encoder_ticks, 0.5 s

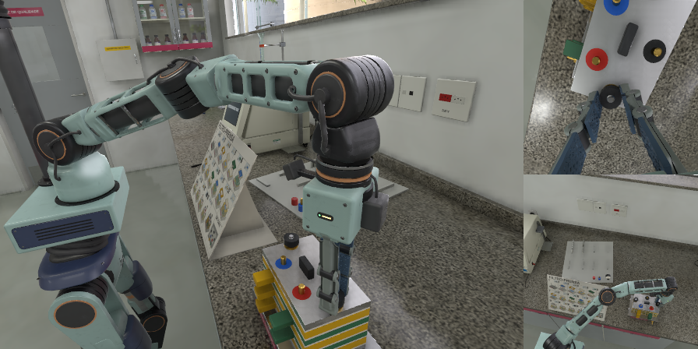R joints 30 70 -69 45 62 91 162, 447 -518 170, -1 1 -100, 81 59 0, 29. Torso joints 451. Base. Camera 268 -787 498, 27 87 -41, 95 -32 -7
2390,2850,1259,2564,2750,3082,3893,29,451,0,0,2048

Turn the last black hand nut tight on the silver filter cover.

2386,2848,1259,2573,2751,3076,3898,42,451,0,0,2048
